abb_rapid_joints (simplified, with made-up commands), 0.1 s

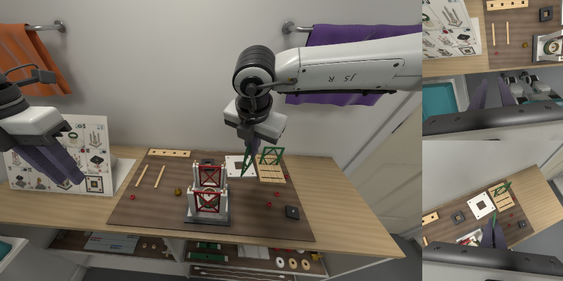R joints 115 20 -104 101 -87 89 -68, 485 -93 1064, 29 -20 -94, -56 -83 0, 3. L joints 114 78 -89 122 -72 108 -129, 333 343 1096, 0 0 -100, 6 -100 0, 31. Torso joints 398. Base. Head 4 40. Camera 155 6 1376, 76 6 -64, 8 -100 0
T_ROB_R: MoveAbsJ [115.0,19.7,-103.8,100.7,-86.7,88.9,-68.0], v10, fine, tool0;
T_ROB_R: g_MoveTo 3.1;
T_ROB_L: MoveAbsJ [114.4,77.7,-89.3,122.2,-71.7,107.9,-129.1], v10, fine, tool0;
T_ROB_L: g_MoveTo 30.6;
Set_torso [397.8];
Set_base [0.0,0.0,0.0];
Set_head [4.4,40.1];

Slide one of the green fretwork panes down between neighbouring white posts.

T_ROB_R: MoveAbsJ [117.0,18.4,-98.4,104.4,-84.8,88.3,-79.2], v400, fine, tool0;
T_ROB_R: g_MoveTo 0.1;
Set_head [4.5,40.1];
